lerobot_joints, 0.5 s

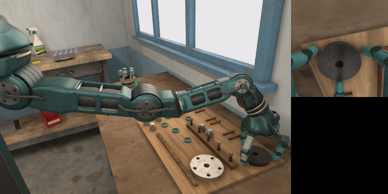R joints 13 68 34 -17 -66 -153, 715 -172 24, 0 0 -100, -79 61 0, 95, tips 0 -56 152, 48 28 152, -48 28 152. Torso joints 473. Base. Camera 286 -580 498, 20 88 -43, 96 -27 -10
{"j1.pos": 12.5, "j2.pos": 68.1, "j3.pos": 34.3, "j4.pos": -17.4, "j5.pos": -66.1, "j6.pos": -153.0, "grip.pos": 64, "thumb_x.pos": 0.0, "thumb_y.pos": -56.0, "thumb_z.pos": 152.3, "index_x.pos": 48.2, "index_y.pos": 27.8, "index_z.pos": 152.1, "middle_x.pos": -47.9, "middle_y.pos": 27.7, "middle_z.pos": 152.3, "t1.pos": 473.3, "forward.pos": 0.0, "left.pos": 0.0, "turn_left.pos": 0.0}

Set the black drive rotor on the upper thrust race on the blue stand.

{"j1.pos": 12.5, "j2.pos": 68.1, "j3.pos": 34.4, "j4.pos": -17.4, "j5.pos": -66.2, "j6.pos": -153.0, "grip.pos": 52, "thumb_x.pos": 0.0, "thumb_y.pos": -46.3, "thumb_z.pos": 152.3, "index_x.pos": 41.1, "index_y.pos": 23.6, "index_z.pos": 152.1, "middle_x.pos": -39.8, "middle_y.pos": 22.8, "middle_z.pos": 152.3, "t1.pos": 473.3, "forward.pos": -0.1, "left.pos": 0.0, "turn_left.pos": 0.0}
